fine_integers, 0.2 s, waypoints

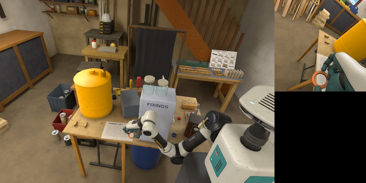R 441 -279 242, 0 0 -100, 91 -42 0, 24, tips 16 20 107, 17 73 109, 6 45 65, -10 43 57, -21 41 52. Base. Camera 435 358 1038, -2 -82 -57, -100 -2 5
44083,-27943,24198,26489,16853,-17,2366,1649,2016,10671,1674,7291,10853,646,4472,6496,-983,4257,5699,-2140,4092,5210,0,0,0

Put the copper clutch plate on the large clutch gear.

43966,-28053,24231,26489,16851,10,898,1650,2420,10562,1742,6798,10714,648,4470,6505,-991,4268,5688,-2102,4081,5213,-6140,-101,0
